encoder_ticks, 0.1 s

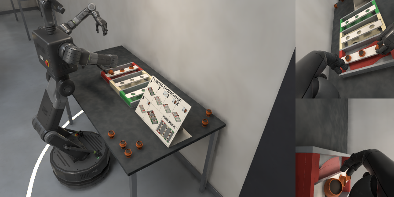R joints 63 -3 -108 92 5 -94 56, 422 88 98, 50 -48 -72, 76 64 11, 54, tips 15 12 125, 24 81 126, 6 81 126, -10 40 66, -21 39 59. L joints 66 41 -31 70 89 -103 -55, 523 297 332, -1 0 -100, -20 98 0, 72, tips 15 -3 124, 24 -90 126, 6 -90 125, -10 -40 66, -21 -39 60. Torso joints 391. Base. Camera -545 -1579 1157, 53 61 -59, 76 -65 1
2769,2009,815,3095,2101,980,2687,54,15,12,125,24,81,126,6,81,126,-10,40,66,-21,39,59,2804,2514,1692,2847,3064,880,1423,72,15,-3,124,24,-90,126,6,-90,125,-10,-40,66,-21,-39,60,391,0,0,2048

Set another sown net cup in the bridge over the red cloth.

2755,2017,824,3087,2085,991,2675,54,15,12,125,24,81,126,6,81,126,-10,40,66,-21,39,59,2804,2514,1692,2847,3064,880,1422,72,15,-3,124,24,-91,126,6,-90,125,-10,-40,66,-21,-39,60,391,0,0,2048
